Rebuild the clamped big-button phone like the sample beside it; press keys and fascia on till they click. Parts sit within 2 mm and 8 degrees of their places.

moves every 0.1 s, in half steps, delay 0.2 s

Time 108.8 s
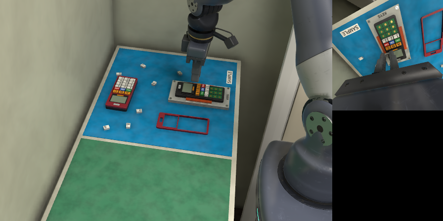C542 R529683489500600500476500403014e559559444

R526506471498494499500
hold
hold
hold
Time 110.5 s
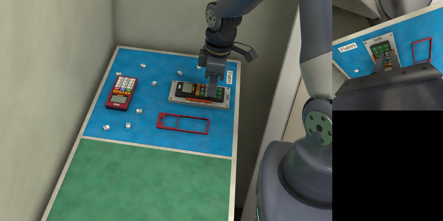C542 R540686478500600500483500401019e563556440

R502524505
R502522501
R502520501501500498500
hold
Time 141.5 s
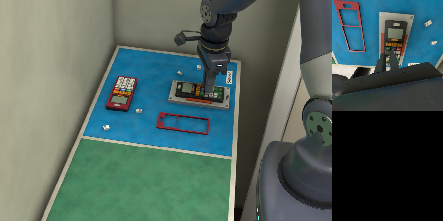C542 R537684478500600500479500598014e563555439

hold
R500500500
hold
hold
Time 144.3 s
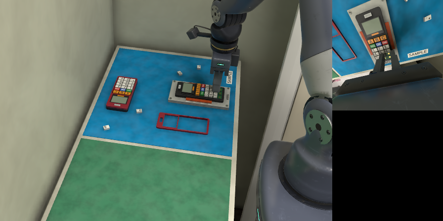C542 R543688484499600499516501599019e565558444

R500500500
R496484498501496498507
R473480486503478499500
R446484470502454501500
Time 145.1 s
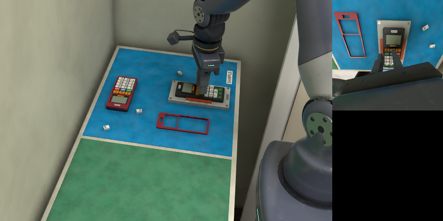C542 R530684478500600500476500597026e560556439

R394502444500410500500
R393504446500410500500
R395506447499410502500
R396510445499410502500
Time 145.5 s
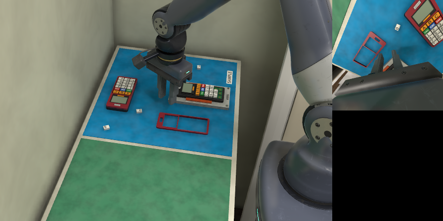C542 R507685466501600501421500561026e548559433

R398510446500412500500
R397512447500414500500
R413512456499426502500
R434512466499444502500
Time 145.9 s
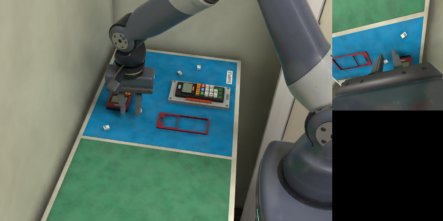C542 R487687455501600501400500506026e536564428

R466508483500470500500
R489502495500490500500
hold
R503498499499500502500
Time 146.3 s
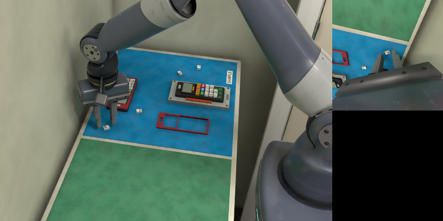C542 R472690448501600501407501464026e527570424

hold
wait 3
R504498502
hold
hold
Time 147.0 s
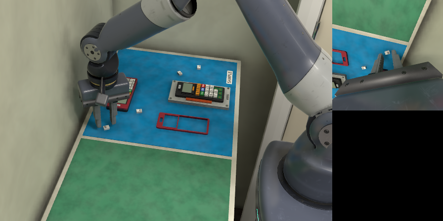C542 R472689448500600500407500464026e527570424

hold
R502512501
R502522501500500500494
R502518501
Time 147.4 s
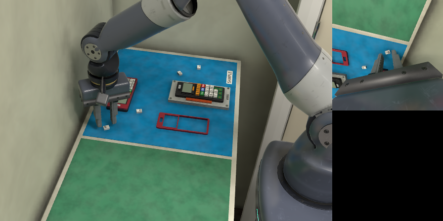C542 R473689448500600500407500464026e527570425

R502508501500500500491
hold
R503498499
R501488498
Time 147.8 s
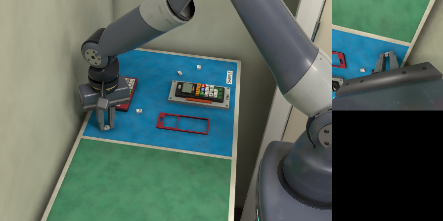C542 R473693448500600500407500464014e526572425

R506478501500498500497
R529476515500488500500
R555478528500478500500
R581478543500468500500
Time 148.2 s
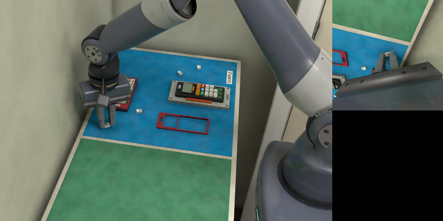C542 R473691448500600500407500464014e527571425

R600480551500460500500
R609482555500456500500
R607486554501454498500
R607488554501454498500
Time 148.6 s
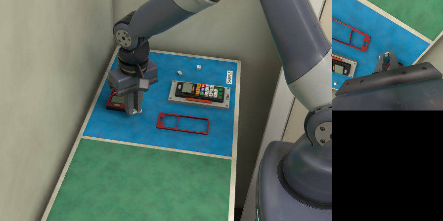C542 R492686458500600500420500440014e537564429

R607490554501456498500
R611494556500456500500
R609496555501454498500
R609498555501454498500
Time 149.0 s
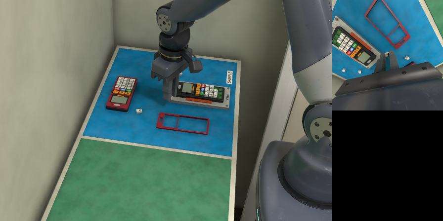C542 R515683470500600500444500417014e550558433

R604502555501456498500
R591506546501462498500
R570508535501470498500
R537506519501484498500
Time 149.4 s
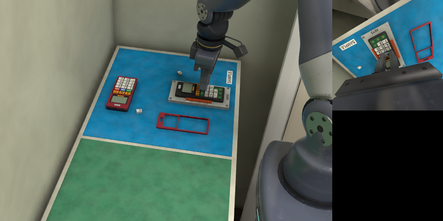C542 R537684482500600500474499403014e562556439

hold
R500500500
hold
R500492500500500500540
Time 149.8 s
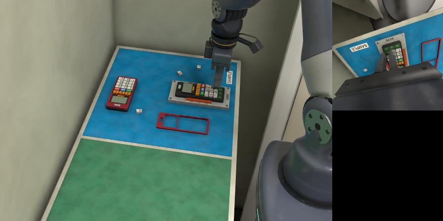C542 R544685485500600500484500401011e566556442

R501474498500500500540
R501466498500500500540
R501478498500500500540
R500492500500500500540
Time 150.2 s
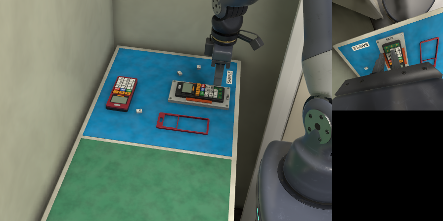C542 R544681485500600500484500401025e567555441

R500498500500500500534
hold
hold
hold
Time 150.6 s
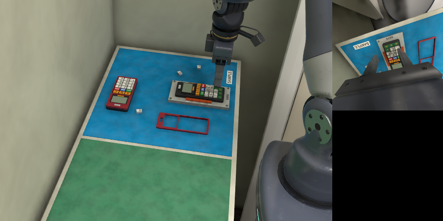C542 R544679485500600500484500401061e567554439

hold
hold
hold
R498500499
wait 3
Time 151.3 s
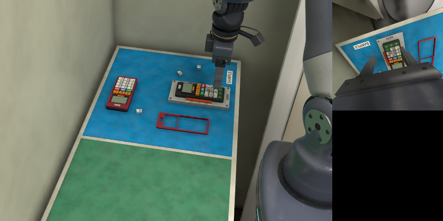C542 R544680485500600500484500401073e567554439

R491506495500502500460
R479510492500506500460
R474514489500506500460
R476516490500506500467
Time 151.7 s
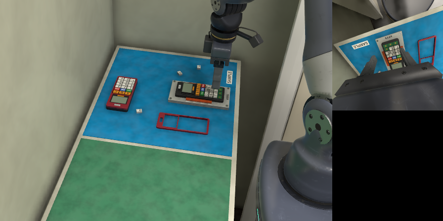C542 R542680484500600500483500401064e567554439

R486510493
hold
hold
R500500500
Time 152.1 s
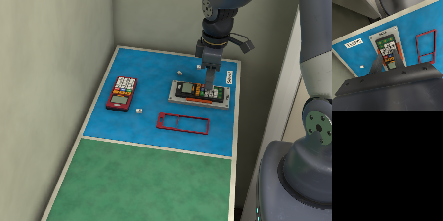C542 R538683483501600500479500402028e563556440

R500502500
R500512500
R502520501501500503494
R503518499
R501508498500500500500
